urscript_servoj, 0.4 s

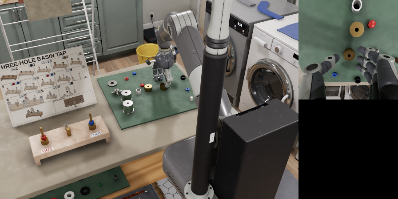R joints 6 51 -11 74 -7 65 -30, 712 -149 63, 0 0 -100, 99 -12 0, 52, tips 0 -39 176, 30 36 178, 0 36 178, -30 36 178. Torso joints 814. Base. Camera -552 558 1054, 71 -35 -61, -45 -89 -2
servoj([0.1034, 0.8959, -0.1977, 1.2971, -0.1244, 1.1334, -0.5256])
rq_move(168)
set_thumb([0.000, -0.039, 0.176])
set_index([0.030, 0.036, 0.178])
set_middle([0.000, 0.036, 0.178])
set_ring([-0.030, 0.036, 0.178])
set_torso([0.814])
set_base([0.000, 0.000, 0.0000])

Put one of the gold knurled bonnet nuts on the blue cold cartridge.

servoj([0.1082, 0.9373, -0.1893, 1.3003, -0.1032, 1.0785, -0.5107])
set_thumb([0.000, -0.038, 0.176])
set_index([0.030, 0.037, 0.178])
set_middle([0.000, 0.037, 0.178])
set_ring([-0.030, 0.037, 0.178])
set_base([0.000, 0.000, -0.0004])
